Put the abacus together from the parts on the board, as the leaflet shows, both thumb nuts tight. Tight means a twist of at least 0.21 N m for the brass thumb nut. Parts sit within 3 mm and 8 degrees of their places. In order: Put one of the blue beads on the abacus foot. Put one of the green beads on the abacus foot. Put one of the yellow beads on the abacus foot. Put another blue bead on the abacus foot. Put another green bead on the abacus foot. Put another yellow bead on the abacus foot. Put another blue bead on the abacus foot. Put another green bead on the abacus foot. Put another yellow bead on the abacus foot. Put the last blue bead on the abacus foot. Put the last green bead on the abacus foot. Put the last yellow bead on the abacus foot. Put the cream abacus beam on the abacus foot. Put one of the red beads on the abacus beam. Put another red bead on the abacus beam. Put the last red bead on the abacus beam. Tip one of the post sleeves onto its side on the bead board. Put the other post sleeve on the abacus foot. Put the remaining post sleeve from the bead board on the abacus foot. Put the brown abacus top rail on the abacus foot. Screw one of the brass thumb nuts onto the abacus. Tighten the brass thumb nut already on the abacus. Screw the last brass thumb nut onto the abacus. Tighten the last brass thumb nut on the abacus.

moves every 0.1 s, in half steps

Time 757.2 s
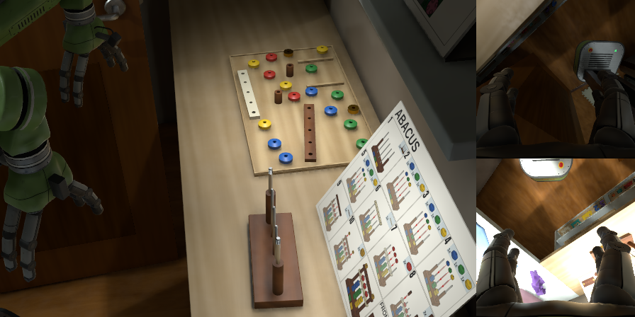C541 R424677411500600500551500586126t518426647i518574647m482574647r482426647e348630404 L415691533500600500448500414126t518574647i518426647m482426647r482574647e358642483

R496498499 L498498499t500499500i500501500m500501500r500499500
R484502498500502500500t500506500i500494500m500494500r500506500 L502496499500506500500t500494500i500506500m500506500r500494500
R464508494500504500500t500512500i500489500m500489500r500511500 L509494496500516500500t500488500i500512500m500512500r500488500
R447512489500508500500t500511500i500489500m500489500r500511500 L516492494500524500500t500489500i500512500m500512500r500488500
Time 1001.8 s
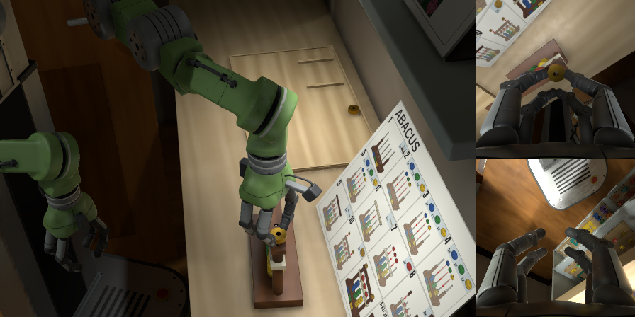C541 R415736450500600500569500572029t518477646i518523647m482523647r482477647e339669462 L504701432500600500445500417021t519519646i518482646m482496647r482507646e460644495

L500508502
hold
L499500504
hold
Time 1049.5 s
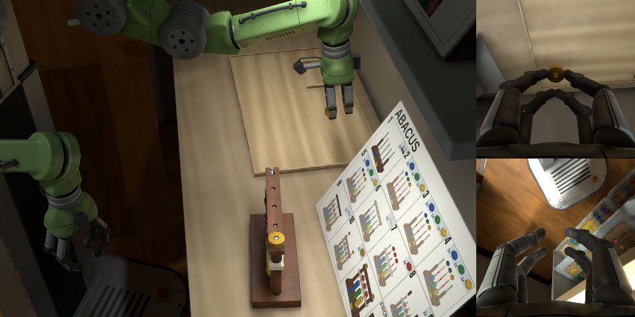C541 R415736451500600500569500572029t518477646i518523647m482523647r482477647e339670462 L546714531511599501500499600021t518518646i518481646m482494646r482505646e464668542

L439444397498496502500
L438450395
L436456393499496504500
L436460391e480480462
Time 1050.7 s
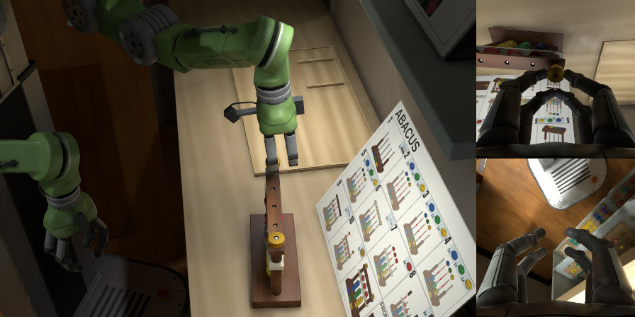C541 R415736450500600500569500572029t518477646i518523647m482523647r482477647e339670462 L512698473510599501494500600021t518518646i518481646m482494646r482505646e451658522

hold
L500498502
hold
hold
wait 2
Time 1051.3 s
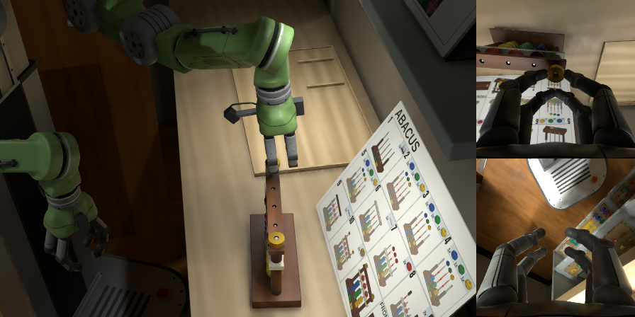C541 R415736450500600500569500572029t518477646i518523647m482523647r482477647e339670462 L512698473510599500495500600021t518518646i518481646m482494646r482505646e451658522

hold
L499500504t500488495i500516495
hold
hold
hold
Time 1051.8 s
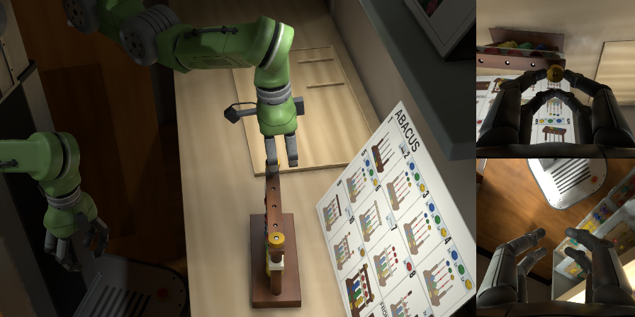C541 R415736450500600500569500572029t518477646i518523647m482523647r482477647e339670462 L512698473510599500495500600022t518518646i518480647m482494646r482505646e451658522

L498500502
L497504504
L497508504
L499510504
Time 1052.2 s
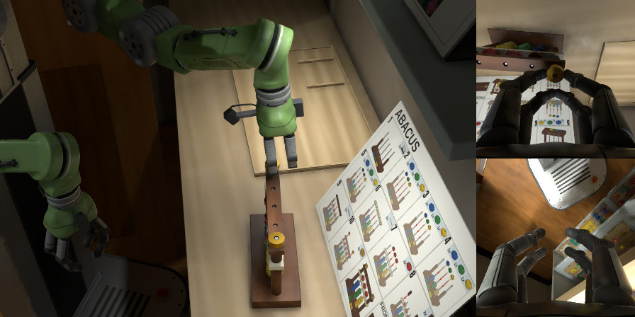C541 R415736450500600500569500572029t518477646i518523647m482523647r482477647e339670462 L512700473510599500495500600022t518518646i518480647m482494646r482505646e451659522

L500510502
L500510502
hold
L500502502
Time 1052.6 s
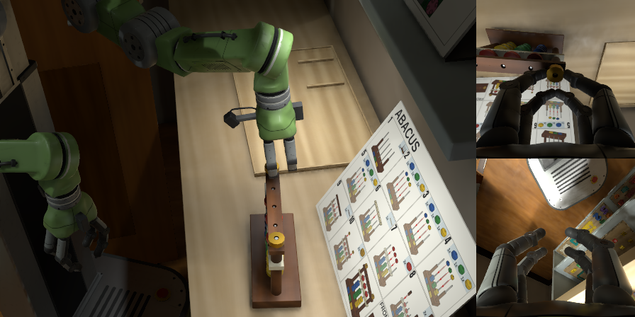C541 R415736450500600500569500572029t518477646i518523647m482523647r482477647e339670462 L512701473510599500495500600021t518518646i518480647m482494646r482505646e451660522

hold
hold
L500500500502516500500
L501500496502534500500
L499500494502552500500
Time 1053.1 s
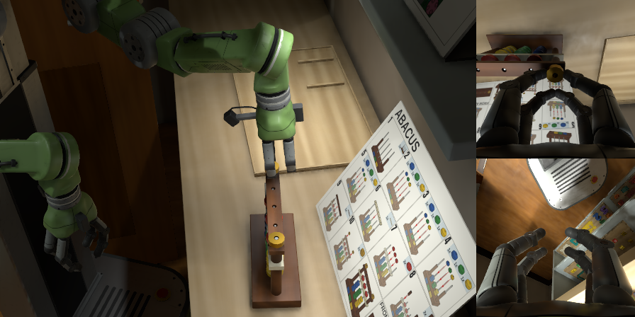C541 R415736450500600500569500572029t518477646i518523647m482523647r482477647e339670462 L512701473510600500506500600021t519518646i518480647m482494646r482505646e451660522

L497500491500562500500
Re500498500 L497502491500568500500e504520499
Re500496500 L495500491500570500500e505520497
L493500493500570500500
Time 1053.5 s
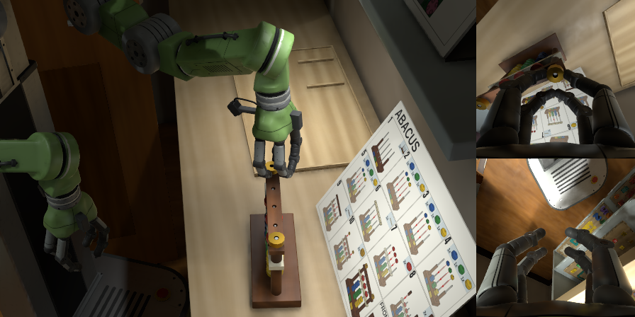C541 R415736450500600500569500572029t518477646i518523647m482523647r482477647e339670462 L512701471509600496551499586021t519518646i518480647m482494646r482505646e452663522

L493500493500570500500
L491500494500570502500
L491500494500568500500
L492500497500558500500
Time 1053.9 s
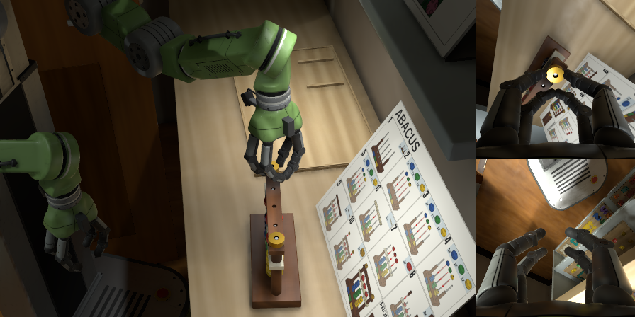C541 R415736450500600500569500572029t518477646i518523647m482523647r482477647e339670462 L510701469505600492586500551021t518518646i518481647m482494646r482505646e452665521

L492500499500544500500
L496500499500524500500
L498500500500510500500
hold
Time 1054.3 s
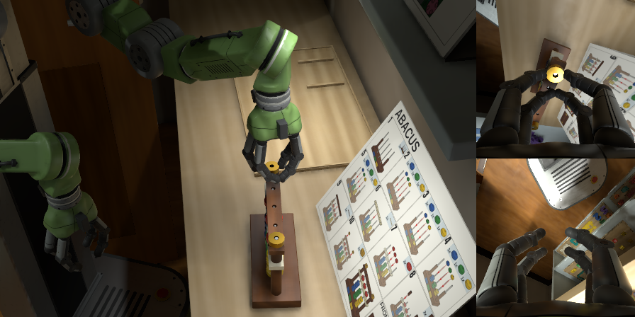C541 R415736450500600500569500572029t518477646i518523647m482523647r482477647e339670462 L509701469503600491595500532021t518518646i518481647m482494646r482505646e453665521

hold
Lt500492497i500513496m500511495r500489495
L498498502t500497499i500504499m500504498r500496498
Lt500501500i500499500m500499500r500501500
Lt500501500m500499500r500501500
Lt500501500i500498500m500498500r500502500
L500498502500494500500t500502500i500498500m500498500r500502500
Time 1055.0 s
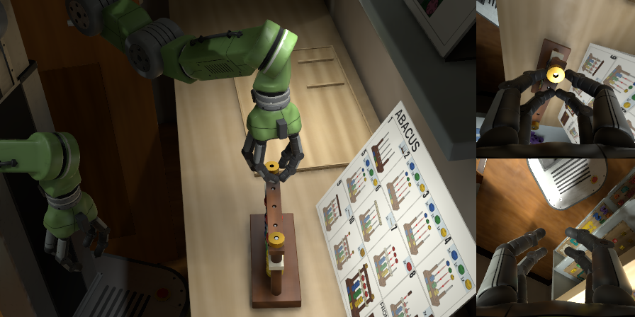C541 R415736450500600500569500572029t518477646i518523647m482523647r482477647e339670462 L509701469503600491595500532026t519520646i518479647m482492646r482507646e453665521

L501498504500472500500t500505500i500495500m500493500r500507500
L505498507500446500500t500508500i500494500m500485500r500515500
L507496509502418500500t500505500i500497499r500515500
L509494509502400502500t500501500i500500499m500490500
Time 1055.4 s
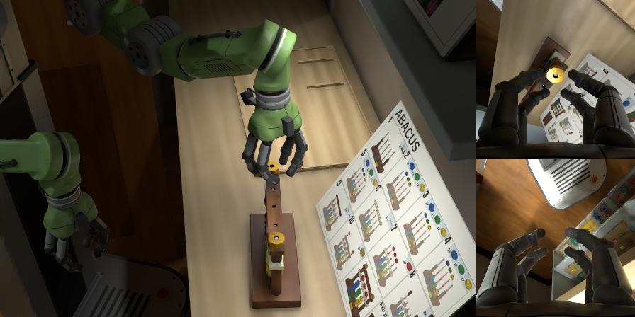C541 R415736450500600500569500572029t518477646i518523647m482523647r482477647e339670462 L510701470505600493577500563038t519527646i518474647m482480646r482519646e452664522

L508496513504390503500t500497500e502478498
L508500515504388503500i500501500e503484496
Re500504500 L503500517502388502500e502478500
Re500510500 L501500518499388504500e499474506
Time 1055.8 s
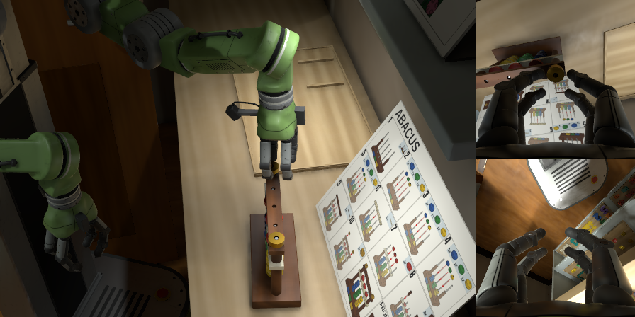C541 R415736450500600500569500572029t518477646i518523647m482523647r482477647e339669462 L512701472506600500509499600034t519525646i518475646m482476646r482524646e452659521

L497500518497390504500
L495498517497388504500
L489500517497388504500
L488498514498388502500e492484511
